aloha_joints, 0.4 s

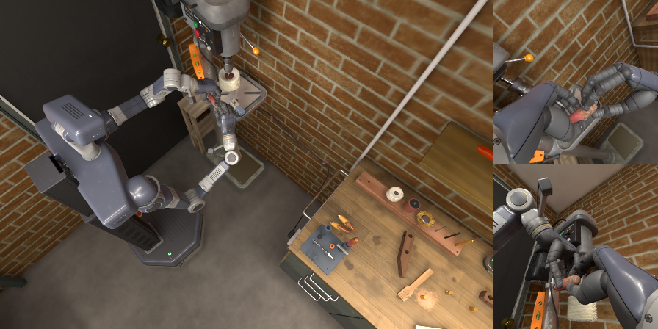R joints 12 32 -5 89 115 -55 -49, 548 -73 271, 27 96 -1, 34 -8 94, 13, tips 16 33 124, 21 60 126, 4 62 126, -13 55 122, -28 57 109. L joints -3 89 -40 77 36 -105 36, 560 -40 274, 13 -5 -99, -96 26 -14, 18, tips 16 -30 124, 22 -62 126, 4 -62 125, -13 -60 121, -28 -59 109. Torso joints 518. Base. Camera 126 -747 1295, 29 33 -90, 73 -68 -1
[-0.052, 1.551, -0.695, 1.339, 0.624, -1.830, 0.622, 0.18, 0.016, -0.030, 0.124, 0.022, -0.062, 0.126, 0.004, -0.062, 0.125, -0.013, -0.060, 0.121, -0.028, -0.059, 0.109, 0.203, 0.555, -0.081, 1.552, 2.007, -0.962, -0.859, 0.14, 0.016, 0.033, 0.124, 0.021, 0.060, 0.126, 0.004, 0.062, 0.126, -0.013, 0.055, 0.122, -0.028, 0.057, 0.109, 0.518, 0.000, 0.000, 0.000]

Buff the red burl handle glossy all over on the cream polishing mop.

[-0.053, 1.552, -0.694, 1.338, 0.625, -1.831, 0.623, 0.03, 0.018, -0.061, 0.111, 0.020, -0.043, 0.118, 0.004, -0.054, 0.122, -0.012, -0.056, 0.120, -0.028, -0.059, 0.109, 0.203, 0.555, -0.081, 1.552, 2.006, -0.961, -0.860, 0.16, 0.016, 0.031, 0.124, 0.021, 0.062, 0.126, 0.004, 0.064, 0.126, -0.013, 0.057, 0.122, -0.028, 0.059, 0.109, 0.518, 0.000, 0.000, 0.000]
